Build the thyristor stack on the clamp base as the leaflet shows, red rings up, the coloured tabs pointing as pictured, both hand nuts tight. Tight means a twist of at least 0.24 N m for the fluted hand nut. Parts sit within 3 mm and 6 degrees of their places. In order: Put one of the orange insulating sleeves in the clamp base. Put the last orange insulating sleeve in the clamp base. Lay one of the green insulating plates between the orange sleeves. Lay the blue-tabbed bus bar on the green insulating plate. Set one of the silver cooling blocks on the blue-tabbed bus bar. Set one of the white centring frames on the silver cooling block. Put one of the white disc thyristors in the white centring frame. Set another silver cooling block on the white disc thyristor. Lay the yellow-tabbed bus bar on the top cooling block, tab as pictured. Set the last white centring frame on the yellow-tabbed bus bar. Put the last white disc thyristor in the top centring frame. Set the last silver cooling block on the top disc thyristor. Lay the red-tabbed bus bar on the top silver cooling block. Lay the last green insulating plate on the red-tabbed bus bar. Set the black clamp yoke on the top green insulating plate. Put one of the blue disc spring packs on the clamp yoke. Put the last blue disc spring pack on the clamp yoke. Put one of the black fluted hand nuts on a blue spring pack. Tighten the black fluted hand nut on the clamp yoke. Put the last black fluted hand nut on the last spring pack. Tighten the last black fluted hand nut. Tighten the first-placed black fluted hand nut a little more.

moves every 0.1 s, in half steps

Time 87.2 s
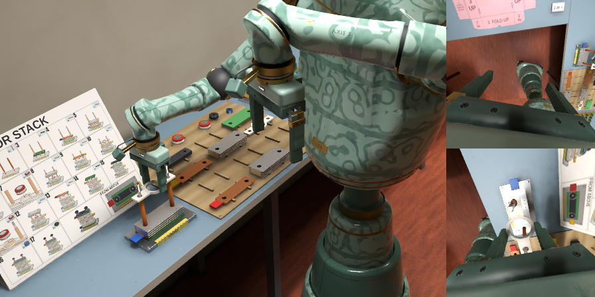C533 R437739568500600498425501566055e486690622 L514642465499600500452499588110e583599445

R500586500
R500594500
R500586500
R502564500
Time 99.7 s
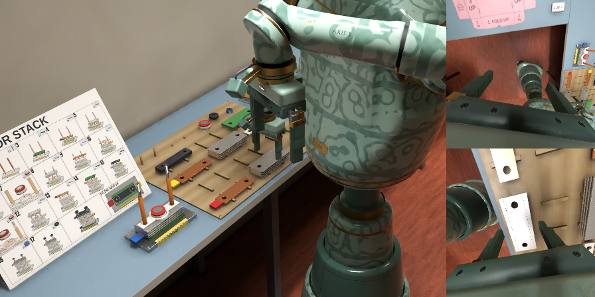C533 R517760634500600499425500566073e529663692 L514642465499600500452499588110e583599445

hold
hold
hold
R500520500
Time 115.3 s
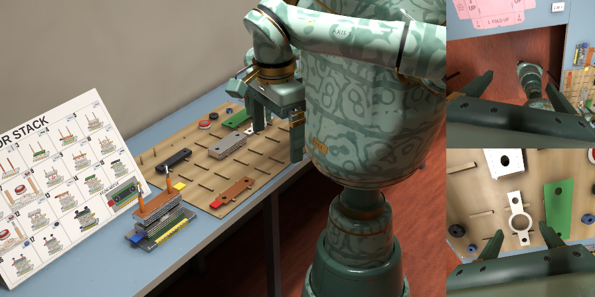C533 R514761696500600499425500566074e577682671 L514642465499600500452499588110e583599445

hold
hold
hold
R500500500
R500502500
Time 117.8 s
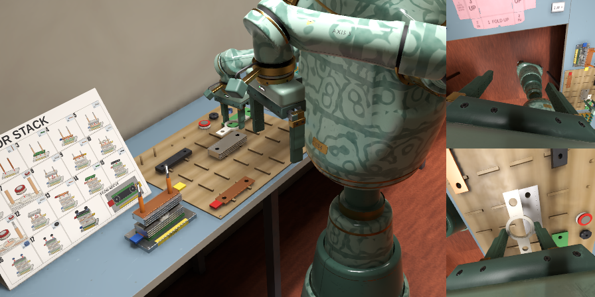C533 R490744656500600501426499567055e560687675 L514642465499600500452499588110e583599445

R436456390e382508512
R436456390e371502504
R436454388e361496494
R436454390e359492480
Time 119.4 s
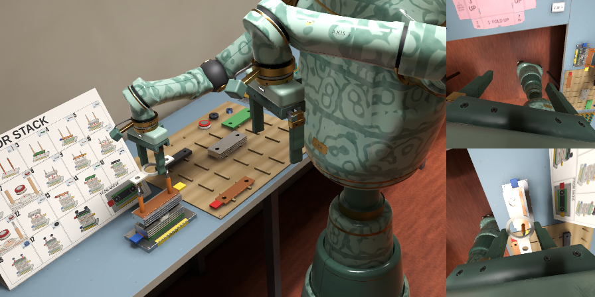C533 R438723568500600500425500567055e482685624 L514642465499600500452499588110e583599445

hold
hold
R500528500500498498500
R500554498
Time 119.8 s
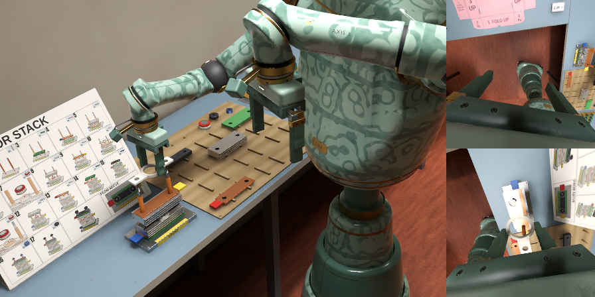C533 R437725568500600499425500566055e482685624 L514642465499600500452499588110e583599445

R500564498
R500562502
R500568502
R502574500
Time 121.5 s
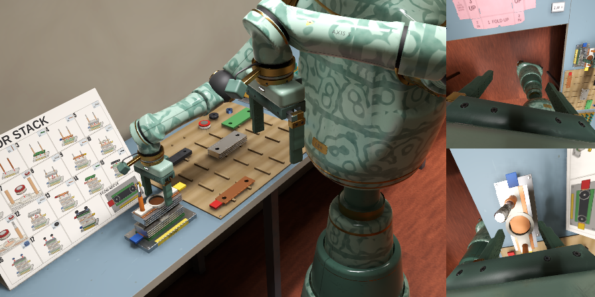C533 R438748569500600499425501566070e489692624 L514642465499600500452499588110e583599445

R558436575e523506593
R568444599e529496615
R559464618e533484625
R543482629503500496497e539472625
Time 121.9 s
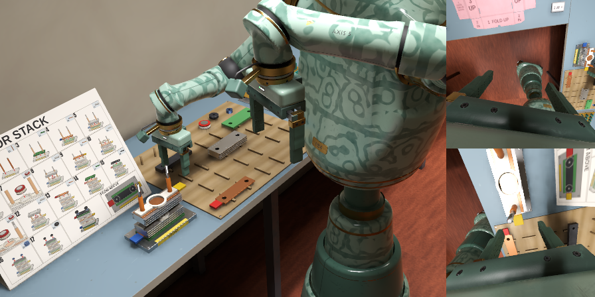C533 R451735589499600499425500566070e495691647 L514642465499600501452499588110e583599445

R528500633e547468614
R518510633e555464605
R515518635500500498500e561462596
R513520636e562462586
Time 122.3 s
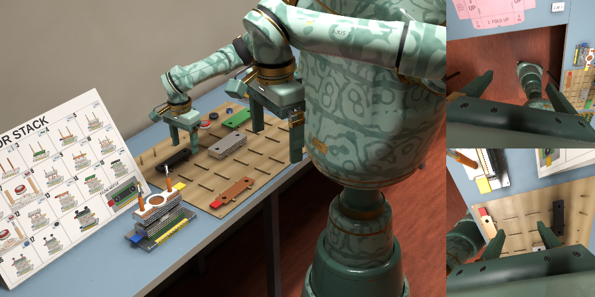C533 R456737617500600499425501566067e507684669 L514642465499600501452499588110e583599445

R513524634e565466572
R514526632502500500496e567472556
R514530632e568482540
R514534632e565494525
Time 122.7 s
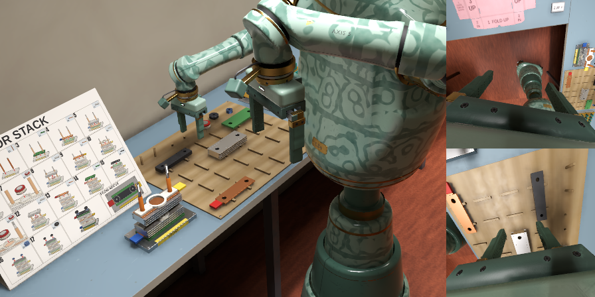C533 R459742642500600499425500566063e521678681 L514642465499600501452499588110e583599445

R512538632e558502516
R512542632e547506508
R513546634e536508502
R513546634502500500496e523508498
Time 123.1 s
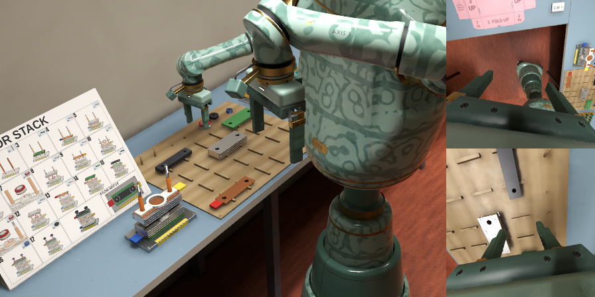C533 R461750670500600499425500566063e531679684 L514642465499600501452499588110e583599445

R514548632e507510495
R513548626e492512490
R511538599
R509526566
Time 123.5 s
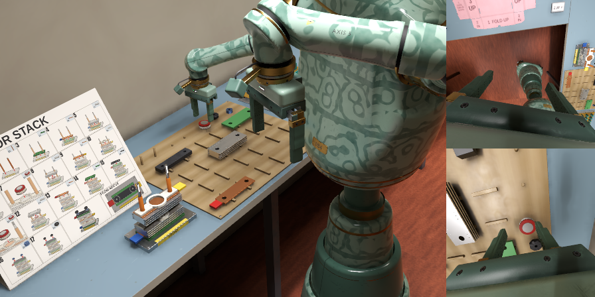C533 R465760699500600499425500566059e531681682 L514642465499600500452499588110e583599445

R505514531
hold
hold
hold
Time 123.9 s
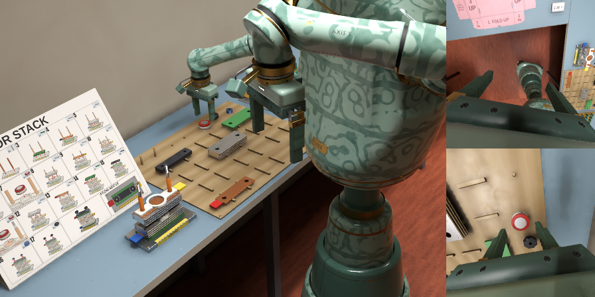C533 R465762703500600500425500566059e530681682 L514642465499600500452499588110e583599445

hold
hold
R498518500
R498536502500502500496
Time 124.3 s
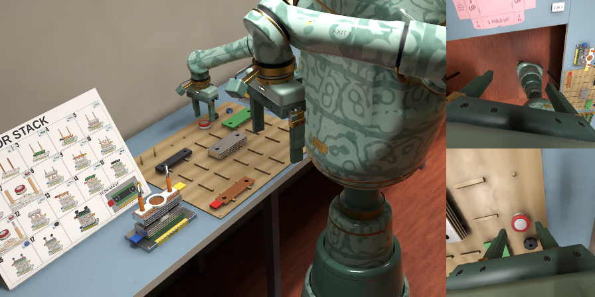C533 R465765703500600500425500566059e529681681 L514642465499600500452499588110e583599445

R498536502
R498526500
R500514498
R502504500500500500460
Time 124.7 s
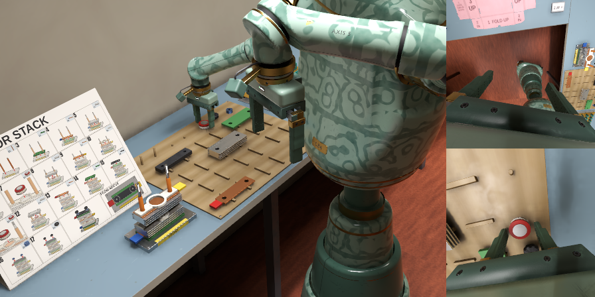C533 R465770703500600500426500567043e526684678 L514642465499600500452499588110e583599445

R500498500500500500460
R500498500500500500490
R500498500500500500490
R499494496500500500490
R495472471
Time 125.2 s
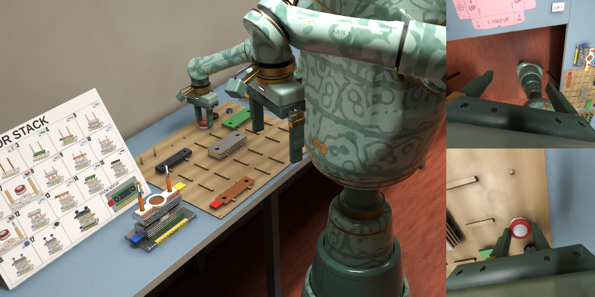C533 R465769703500600500426500567041e526684679 L514642465499600500452499588110e583599445

R490448439
R485436410
R481436389
R480440381
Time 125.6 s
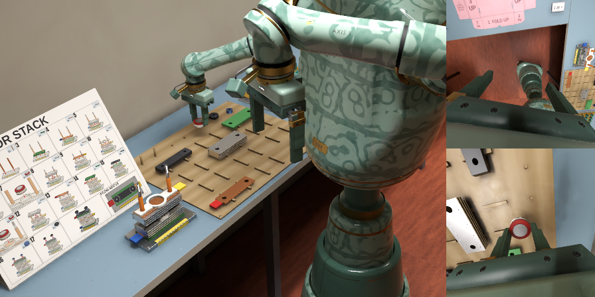C533 R461757686500600501426499567041e530681682 L514642465499600500452499588110e583599445

R478440379
R479440377
R478440379
R478440381e445488490
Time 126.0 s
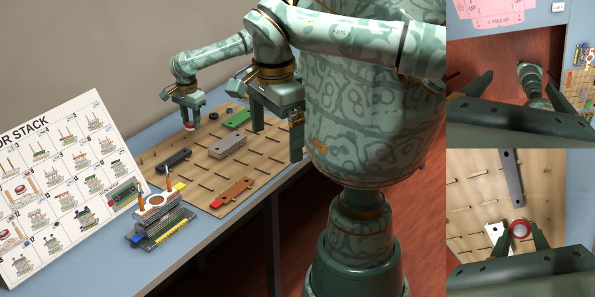C533 R456745660500600501426499567041e524678683 L514642465499600500452499588110e583599445

R478440381
R476440380
R476438380
R478438381e422498456
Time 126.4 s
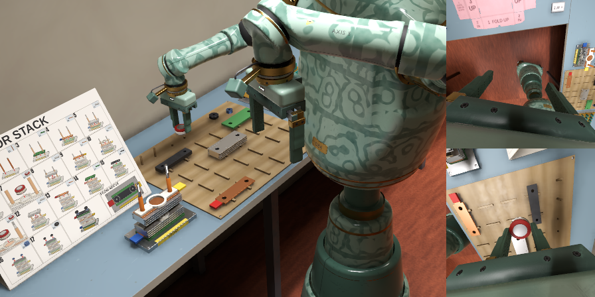C533 R451733635500600501425500567041e509674678 L514642465499600500452499588110e583599445

R478440381e425508442
R478440382e425510430
R476440380
R476444378
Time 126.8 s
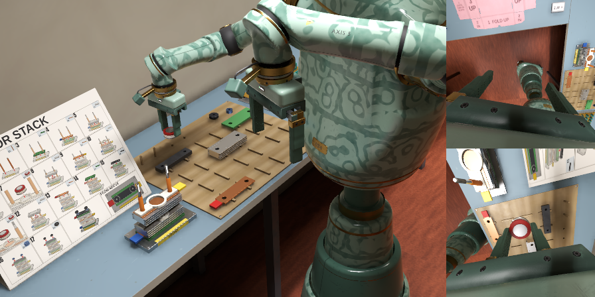C533 R446720610500600500425500567041e493676665 L514642465499600500452499588110e583599445

R475452376
R475476374498502502500
R475502374e464522380
R476532380
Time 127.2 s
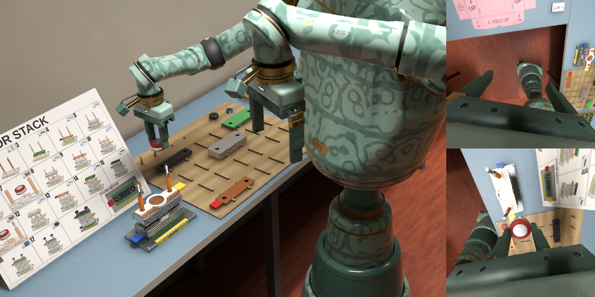C533 R441715587501600500426501567041e480677642 L514642465499600500452499588110e583599445

R480556395
R489576433
R497588471
R501590496
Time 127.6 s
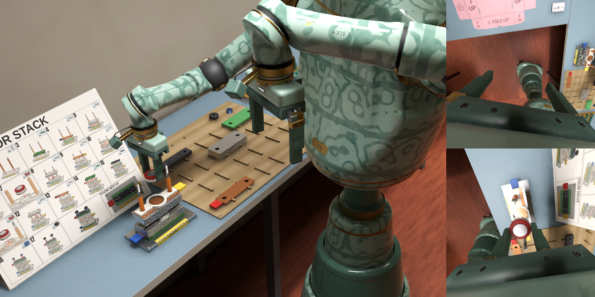C533 R437730568501600500426501567041e482685624 L514642465499600500452499588110e583599445

R499578504
R499548504
hold
R502502502
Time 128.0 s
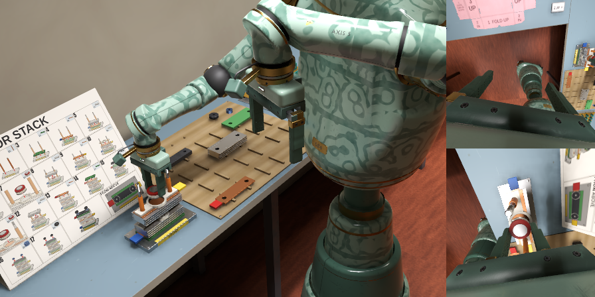C533 R437741568500600499426501567041e485688623 L514642465499600500452499588110e583599445

hold
hold
R500500502500498500500
R500506502
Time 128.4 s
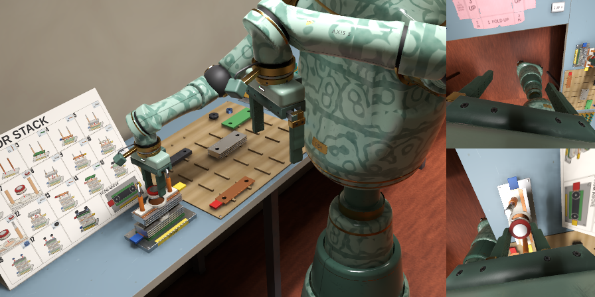C533 R437741568500600499426501567041e485688623 L514642465499600500452499588110e583599445

R502516502
R502522500500500502500
R502520500
R502516500
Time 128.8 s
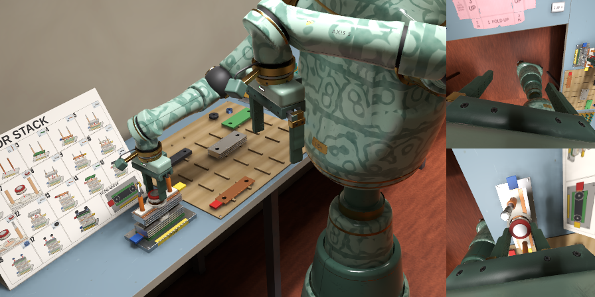C533 R437745568500600499425500567041e486689623 L514642465499600500452499588110e583599445

R500514500
R500510500
hold
hold
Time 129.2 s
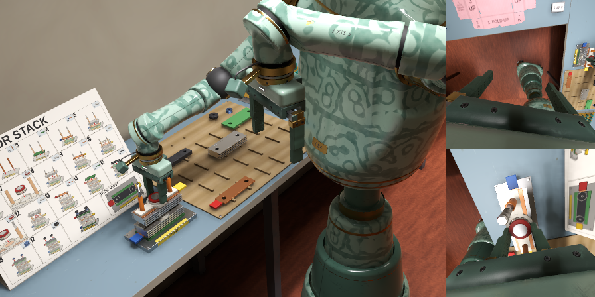C533 R437747568500600499425500567041e486690622 L514642465499600500452499588110e583599445

R500502500500500500515
hold
hold
hold
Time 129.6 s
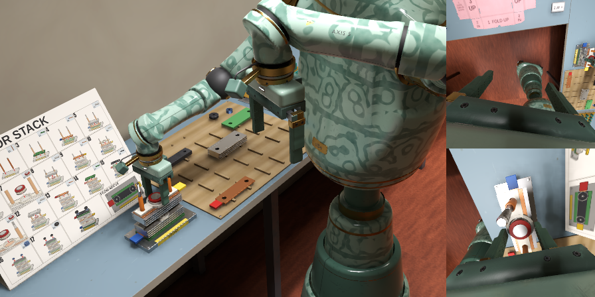C533 R437748568500600499425500567056e486690622 L514642465499600500452499588110e583599445

R510482510500500500508
R524450526
R541438554500500500508
R556450585e523498603
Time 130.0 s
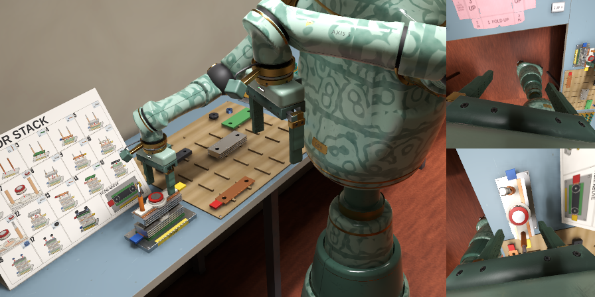C533 R442739573499600499425500567072e487689631 L514642465499600501452499588110e583599445

R565476607500500498500e537496618
R561500618e546488624
R557518619e553480619
R557526619e560470614
